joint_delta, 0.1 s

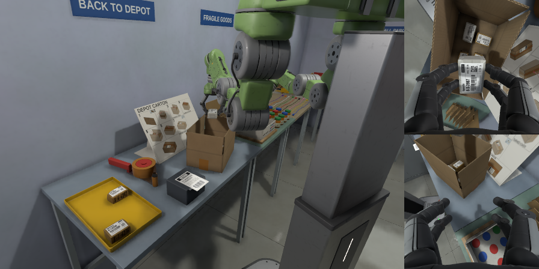R joints 26 20 59 15 98 -139 41, 580 -260 225, 6 71 -70, 100 -9 0, 80, tips 19 -48 147, 18 48 147, -18 48 147, -18 -48 146. L joints -20 13 74 24 59 -146 -45, 554 23 251, -2 0 -100, 55 83 -1, 44, tips 18 30 146, 18 -30 146, -18 -30 146, -18 30 146. Torso joints 779. Base. Camera -355 609 614, 79 -46 -41, -49 -87 3

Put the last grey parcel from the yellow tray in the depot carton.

R500500501500501499501499t499500500i500500500m500500500r500500501 L452531406547460549387485t500491498i500513497m500513497r500487497 B500500500
